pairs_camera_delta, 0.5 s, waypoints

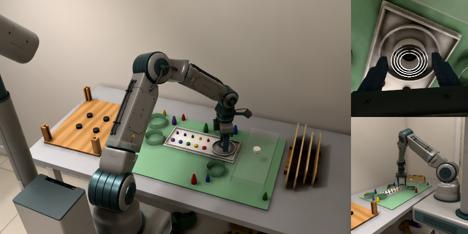R 197 105 1499, 4 81 59, 6 59 -81, 64. Base. Camera 1026, -4 -81 -59

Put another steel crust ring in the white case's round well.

position x=+0 y=-80 z=+49 rotation rx=+0.1 ry=-0.2 rz=+0.1 grip=+19 | base forward=+0 left=+0 turn_left=+0.0
